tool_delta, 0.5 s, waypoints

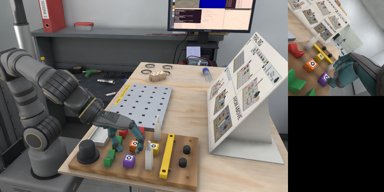R -40 368 456, 24 97 -5, 94 -25 -22, 35, tips 13 16 105, 18 63 105, 4 63 105. Base. Camera 438, 0 44 90, 100 1 0

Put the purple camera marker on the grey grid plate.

R501493531500500500501t500500500i500500500m500499500
